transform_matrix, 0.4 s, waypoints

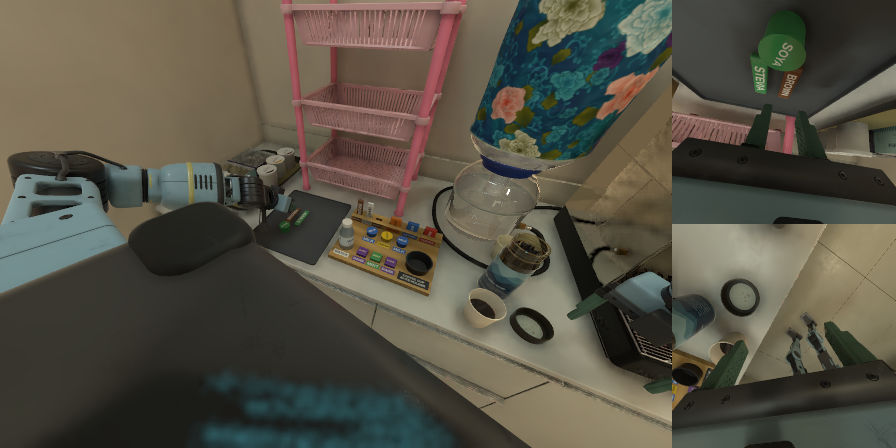R 450 -216 162, 0 0 -100, -56 -83 0, 100. L 451 561 62, 68 18 -71, -25 97 1, 31. Base. Head 39 43. Camera 73 52 549, 57 45 -68, 62 -78 0
right matrix: 0.828 -0.561 -0.002 0.450 -0.561 -0.828 0.002 -0.216 -0.002 0.000 -1.000 0.162; gripper: 0.100
left matrix: -0.690 -0.249 0.679 0.451 -0.170 0.968 0.182 0.561 -0.703 0.011 -0.711 0.062; gripper: 0.031
base: 0.000 0.000 0.000
head: 0.672 0.753

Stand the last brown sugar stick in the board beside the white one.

right matrix: 0.827 -0.562 0.000 0.450 -0.562 -0.827 0.003 -0.216 -0.002 -0.002 -1.000 0.161
left matrix: -0.694 -0.246 0.677 0.450 -0.167 0.969 0.181 0.561 -0.701 0.012 -0.713 0.056
